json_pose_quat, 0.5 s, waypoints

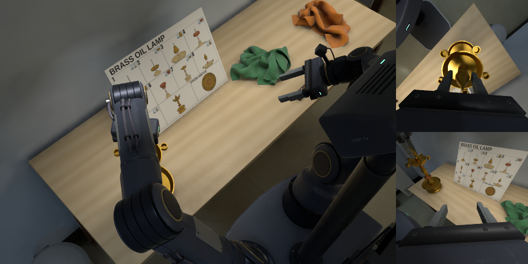R 313 -279 289, 65 50 -57, 61 -79 0, 71. L 448 151 279, 0 0 -100, 74 67 0, 44. Base. Camera -48 428 1199, 39 -39 -84, -70 -71 0
{"right": {"position": [0.313, -0.279, 0.289], "rotation": [0.149, -0.840, -0.284, -0.437], "gripper": 0.071}, "left": {"position": [0.448, 0.151, 0.279], "rotation": [0.002, 0.405, 0.914, 0.001], "gripper": 0.044}, "base": [0.000, 0.000, 0.000]}

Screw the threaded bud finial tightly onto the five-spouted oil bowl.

{"left": {"position": [0.448, 0.151, 0.278], "rotation": [0.001, -0.099, 0.995, 0.001]}}
